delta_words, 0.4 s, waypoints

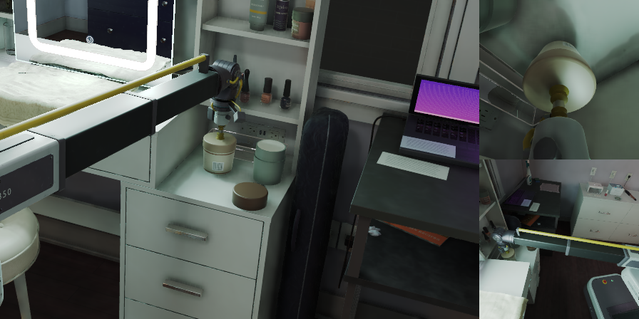R 12 724 1602, 0 100 0, -72 0 -70, 40. Camera 811, 4 44 90, 100 -9 0

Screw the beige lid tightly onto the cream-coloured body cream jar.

R right 1 up 21 near 2 ccw 6
